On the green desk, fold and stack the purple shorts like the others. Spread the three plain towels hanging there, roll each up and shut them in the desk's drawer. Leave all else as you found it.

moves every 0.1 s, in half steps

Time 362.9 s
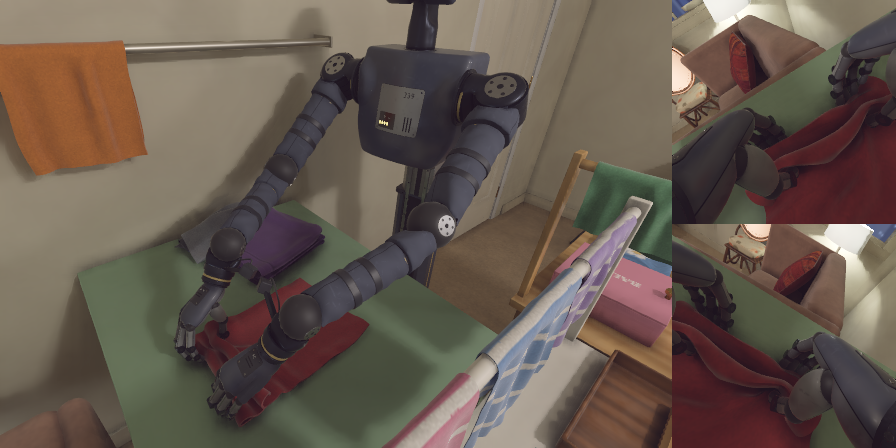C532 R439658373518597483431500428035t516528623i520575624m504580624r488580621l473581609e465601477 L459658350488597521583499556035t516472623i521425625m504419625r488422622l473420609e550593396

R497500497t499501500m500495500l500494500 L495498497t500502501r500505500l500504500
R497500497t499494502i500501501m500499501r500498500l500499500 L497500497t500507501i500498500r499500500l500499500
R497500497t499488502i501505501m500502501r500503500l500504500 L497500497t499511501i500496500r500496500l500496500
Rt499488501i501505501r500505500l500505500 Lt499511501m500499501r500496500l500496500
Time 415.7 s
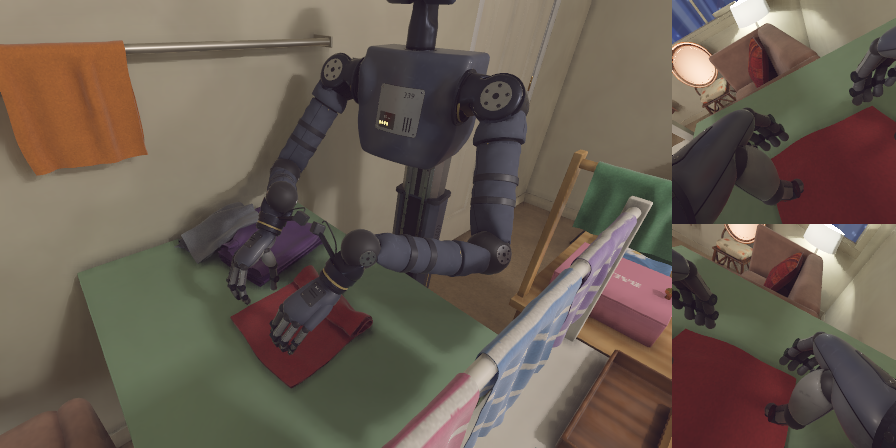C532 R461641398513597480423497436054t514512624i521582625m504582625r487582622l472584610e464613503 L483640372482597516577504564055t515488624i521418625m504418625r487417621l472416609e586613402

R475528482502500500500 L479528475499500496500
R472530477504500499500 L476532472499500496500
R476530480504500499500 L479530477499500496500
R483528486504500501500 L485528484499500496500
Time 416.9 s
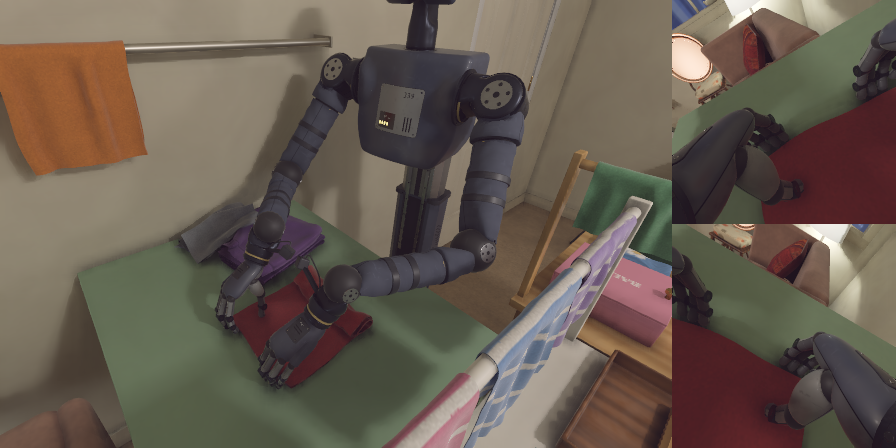C532 R453658393513598483424499436054t515512624i521582625m504581625r487582622l472584610e466613498 L477658365486598515577501564055t515488624i521418625m504418625r487418621l472416609e578613403

L502504500500500500500
Rt501500500
hold
Rt501503500i500497500m500498500r500498500l500498500 Lt500498500i500503500m500502500r500502500l501503500
Rt501507500r500494500l500494500 Lt500494500r500506500l501506500
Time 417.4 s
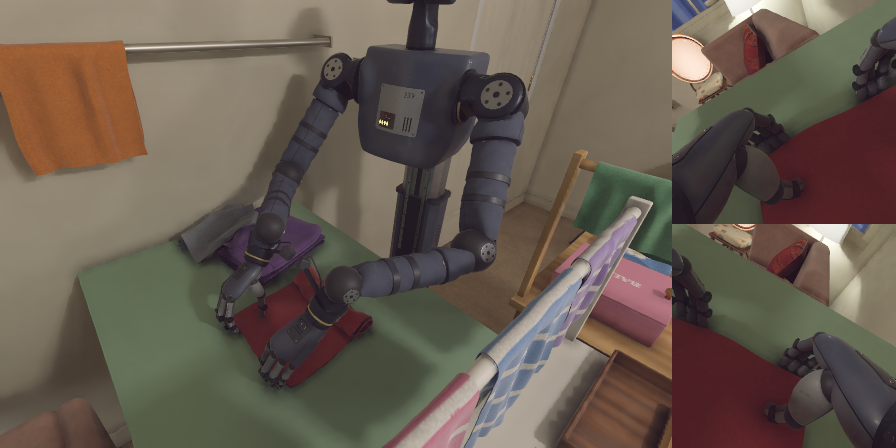C532 R453658393513598483424499436054t515512624i521581626m504581625r487582622l472583610e466613498 L477658365486598515577501564054t515487624i521419625m504419625r487419621l472416609e578613403

Rt501514499i500494500m500496500 Lt500487499i500506500m500504500
R500506500t501519497i500491499m500495499r500495500l500496499 Lt501481497i500509499m500505499r500504500l500504500
Rt500517497i500491499m500494499r500495500l500496500 L500504500t501483497i500509499m500506499r500504500l500504500
R502504502500500500500t500512497i500491498m500493499r500493500l500495500 Lt501487497i500509499m500507499r500506500l500506500
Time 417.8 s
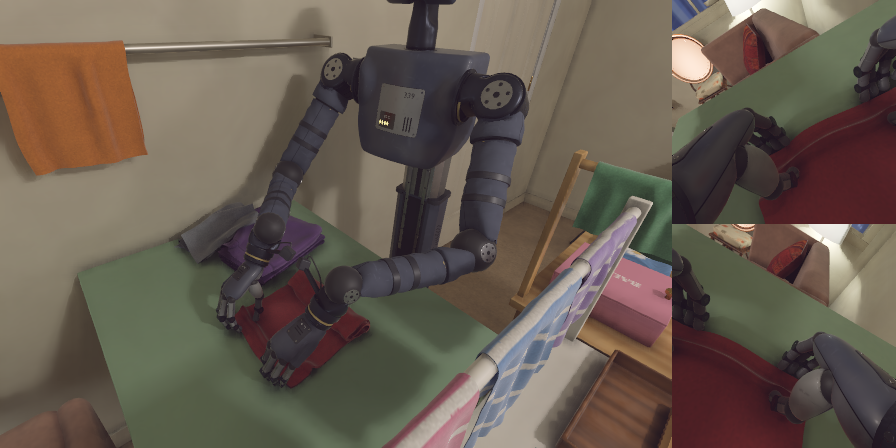C532 R453658392512598483424498436029t516530622i521572625m504576624r487577622l472577609e466613498 L477658366486598515577502564029t516471622i521428625m504424625r487424621l473423609e578613403

R502504502t500506499i500494499m500494500r500492500l500494500 Lt500494499m500506499r500507500l500507500
Rt500500501i500498500r500493500l500494500 Lt499500501i500503500m500504500r500507500l500506500
Rt500497502r500496500 Lt499503501m500503500r500504500l500504500
Rt499495502i500501501l500499500 Lt499505502i500499501m500501501l500501500
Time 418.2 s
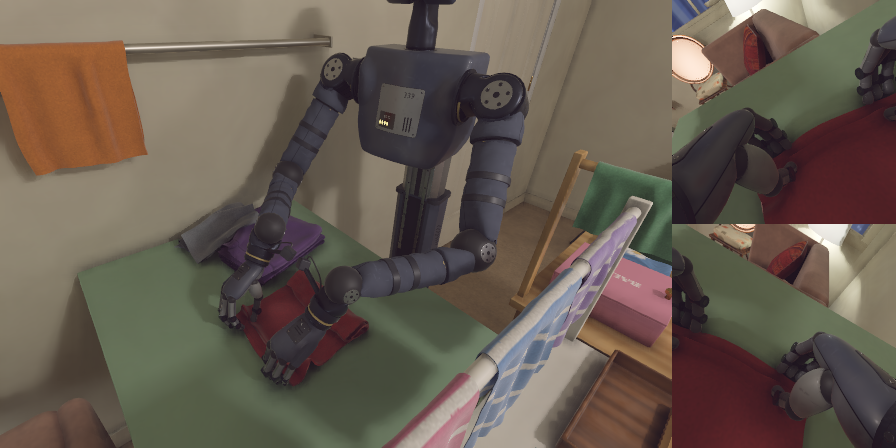C532 R453658392512598483424498435020t516534622i521567624m504570624r487569622l472570609e466613498 L477658365485598515577502564020t516467622i521433624m504430624r487431621l473431609e578613403

Rt499491502i500502501m500498501r500499500l501502500 Lt499509502i500498501m500501501r500499500l500498500
Rt500498501i500500501m500500501r500496500l501498500 Lt499509503
Rt500505499i500497500m500499500 Lt499504501i500502500m500503500r500502500l500501500
Rt501513497i500493498m500497499 Lt500496500m500501500r500505500l500505500
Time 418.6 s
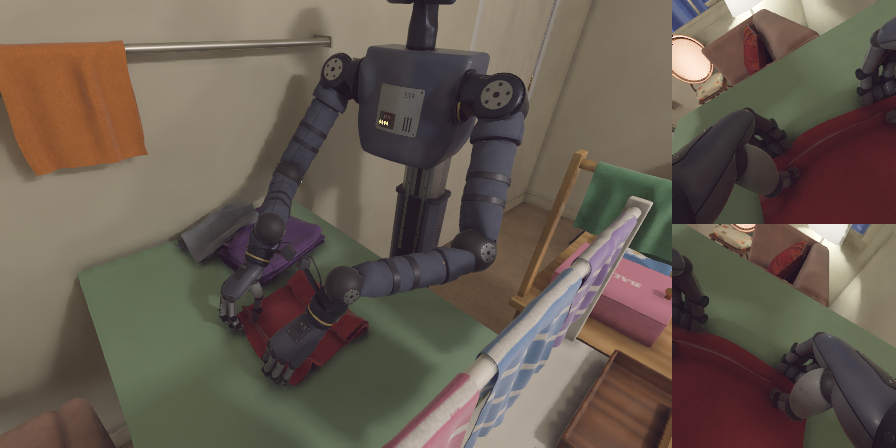C532 R453658392512598483424498435022t516531623i521567625m504570625r487567622l473568609e466613498 L477658366485598515577502564027t515473624i521432625m504431625r487431622l473429609e578613403

Rt501514496i500492498m500496499r500498500l500498500 Lt501488497i500507498m500503499r500506500l500506500
Rm500496499r500497500l500498500 Lt501483495i500509498m500504499
Ri500496499m500497499l500497500 Lt501486496r500503500
Rt500505498m500497499r500496500 Li499505499m500503499l500502500
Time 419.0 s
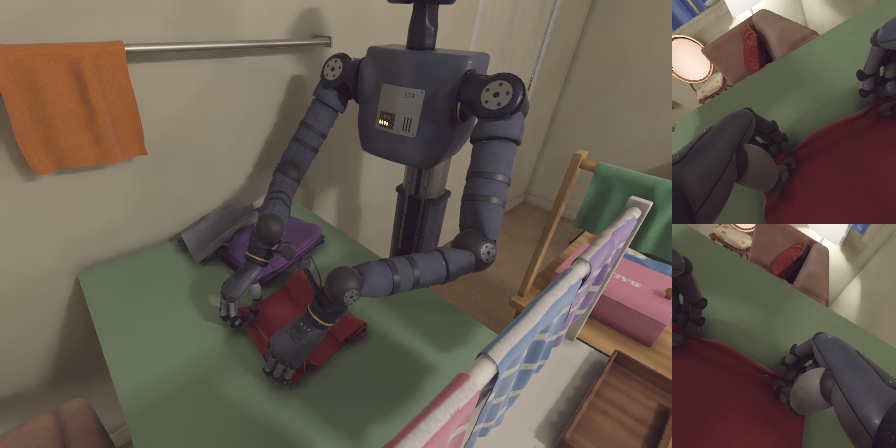C532 R453658392512598483424498435007t517541621i521562624m504566624r488565622l473566609e466613498 L477658365485598515577502564008t516460621i521440624m504435624r487437621l472435609e578613403

Rt500505499i500496499l500498500 Lt500494499i499504499m500502500r500503500l500502500
Rm500498500 Li500505499m500502500l500503500
Rt500506498l500499500 Lt500494498m500503500r500503500
Ri499495499m500498500r500498500l500499500 Lt500493497i500506498m500503499r500503500l500502500
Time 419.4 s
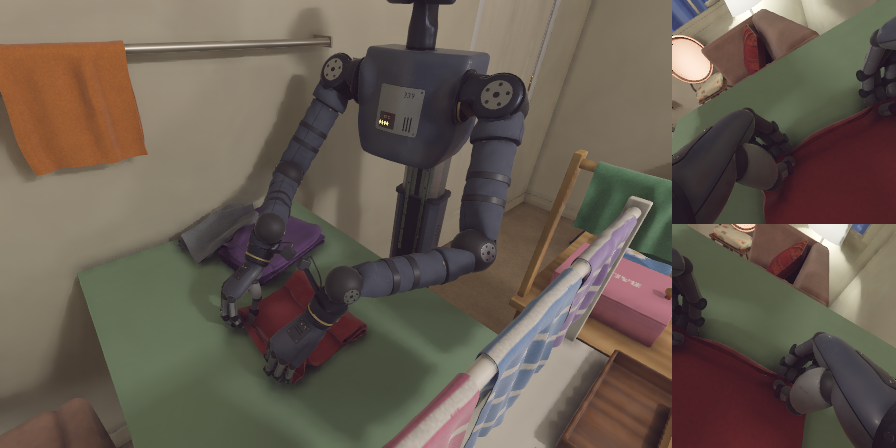C532 R453658392512598483424498435006t517542621i521561624m504564624r488562622l473564609e466613498 L477658366485598515577502564006t516459622i521440624m504437624r487439622l472438609e578613403

Rt500506498l500499500 Li499507498m500503499l500502500
Rm500498500l500499500
Rt500507498i500495499r500498500l500499500
Ri500494499m500498500l500499500
Rr500498500l500499500
Rt500508497i500493498m500497499l500498500 Lt501492498r500501500
Rr500498500
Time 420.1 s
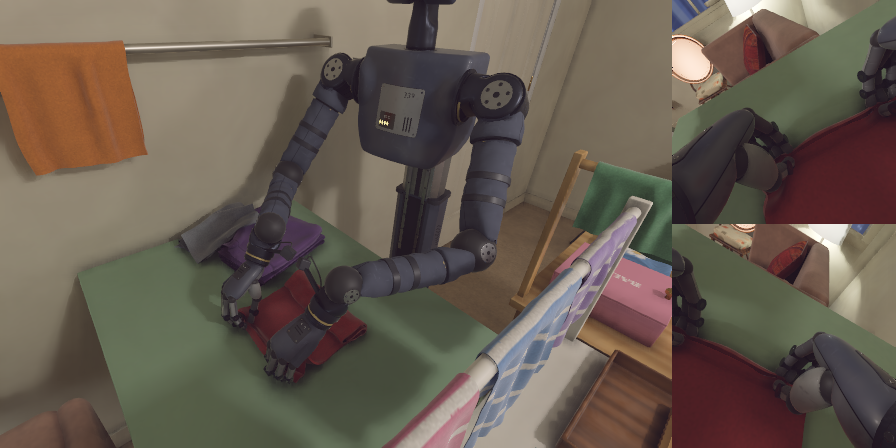C532 R454658392512598482424498435004t516542622i521561625m504562624r488559622l472561609e466613498 L477658366485598515577502564005t516459622i520440624m504438624r487442622l472440609e578613403

R498504500500502500500 L498502498500500500500m500503499
R488498491497502503500 L486494489497500503500t501492497i500507498r500501500l500501500
R475490482496500507500e490490490 L474488478494500507500
R468486476494500509500e487486487 L467486472492500508500t500494498i500506499m500502500
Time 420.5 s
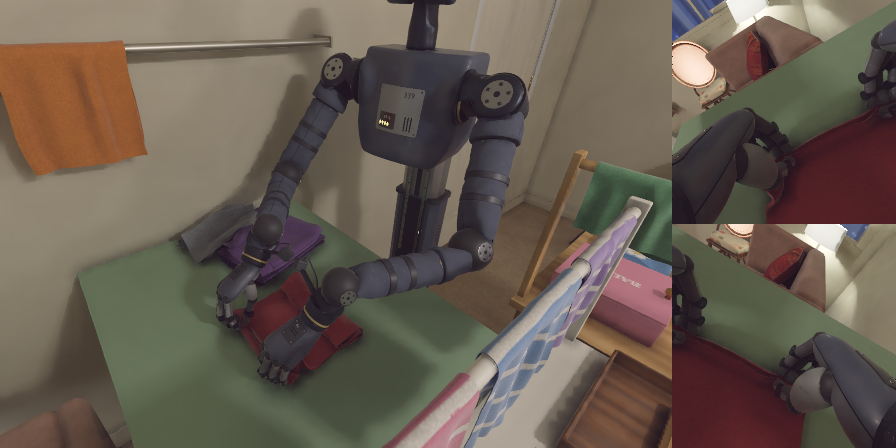C532 R450657390508598480424494436004t516542622i521561625m504561624r488558622l472560609e466613497 L474657362482598512577506564004t516459622i521440625m504439624r487443622l472441609e576612402

R468488476492500508500t500504499i500496499m500500501 L467488472492500508500t500499500i500504499m500501500
R469490474494500507500t499499501i500498500m500501501 L467490472494500507500t499500500i500503499r500501500l500501500
R465494472495500505500 L465492472494500507500i500503499
R462496469495500505500t499501500i500497499m500499500r500499500l500499500 L462496469495500505500
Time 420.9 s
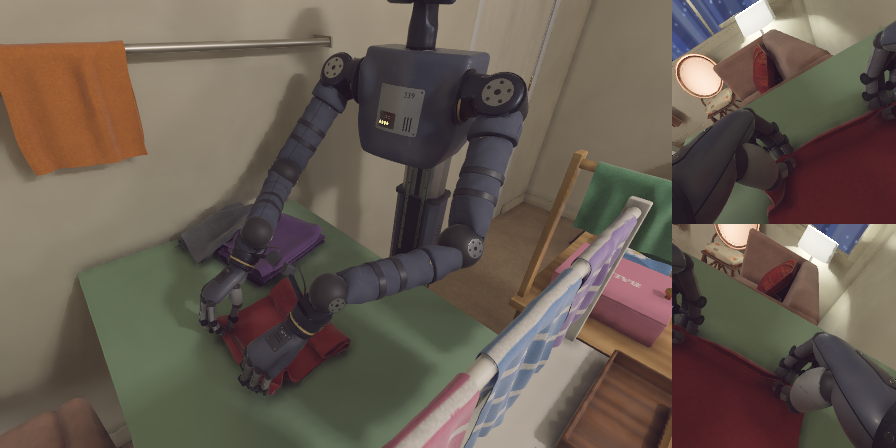C532 R442655383504597476424487436006t516540623i521560625m504562625r488558622l472560609e464610493 L466655356477597508576513563006t516461623i521441625m504439624r487444622l472442609e569609401

R464498469497500505500t500503499i500497499l500498500 L464498469497500505500
R471496475497500505500r500499500 L473496475497498505500t500497499i500503499
R483494486495500505500 L483494486495498505500t500498499
R500486500 L500486500
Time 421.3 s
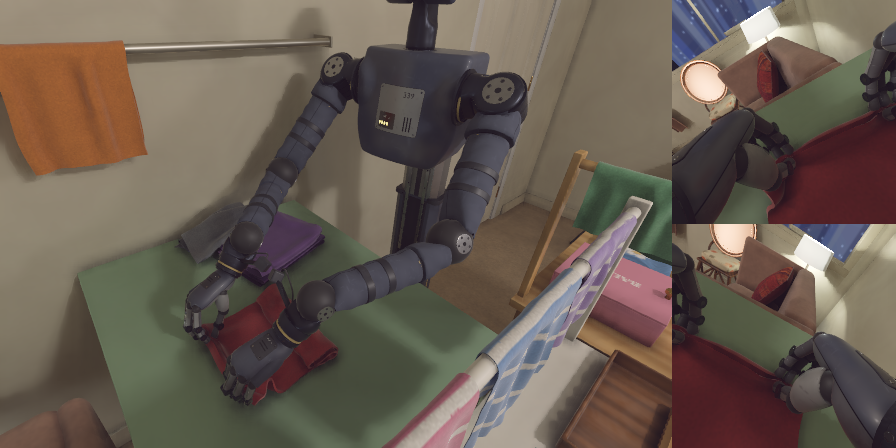C532 R437654379501596473425483437005t516540623i521559625m504561625r488557622l472558609e464607488 L460654351474596505575517563005t516461622i521442624m504439624r487444622l472442609e563605400

R517476514497502503500 L517476514497500503500t500498500
R531464528 L533464526497500503500i500502500
R541456536497500503500 L541456534t500497499
R546452539t500503499m500499499e493512539 L547452537498500502500i500503499m500501500r500501500l500501500e561520502
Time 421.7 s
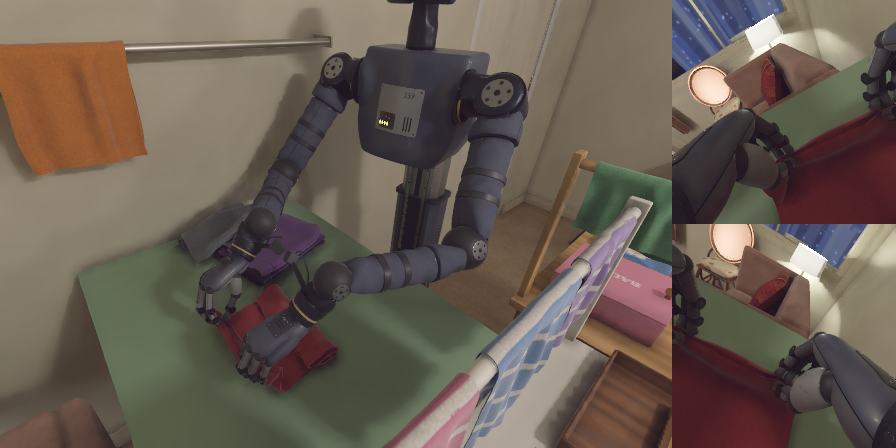C532 R444646385498596471425480438005t516540623i521559625m504561625r488557622l472558609e464610494 L468645357472596503575520563005t516460623i521442625m504439624r487444622l472442609e572610401

R548452540500500502500t500505498i499496499 L546452539t500495498i500504499m500502500
R547456537t500507498i499495499m500498499 L546456539500502502500t500493498i500504499m500503500
R544462539t500508497 L546460539t500491497i499505498
R546462539t501509497i500494498m500498500 L546462539t500490497i499506498m501503499
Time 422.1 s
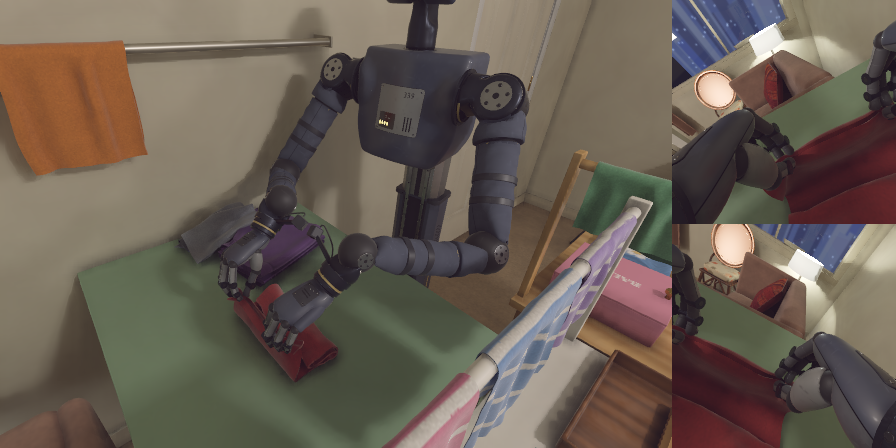C532 R455636394497596471425479438002t515542622i521559625m504560624r488557622l472558609e464613502 L478636366470595502575522563003t516460623i521443625m504440625r487445622l472443609e585613402

R545464537t501511496i500492498m500497500r500499500 L544464539t501488496i499507498m501504499r500501500l500501500
R527478525i500492497 L530478523
Rl500499500 Li500508497m500504498
Rt501508497i500492497r500499500 Lt501490497i500507498r500501500l500501500
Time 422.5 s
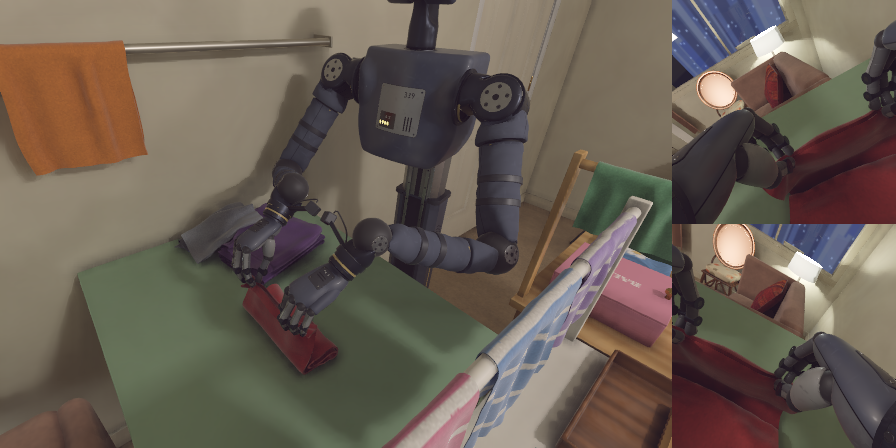C532 R459632398497596471425479438001t516543622i521559625m504558624r488556622l472558609e465614504 L483632370471596502575522563002t516459623i521443625m504440625r487445622l472444609e590614403

R498502498t500503499i500495499m501500500l500499500 L498502500t500495499i500505499m500503499
Rt500501500i499496499 Lt500497499i500504499m500502500r500501500
Ri499496499 Lt500496499m500503500r500501500l501501500
R502498500r500499500l500499500 L502498502m500503499r500502500
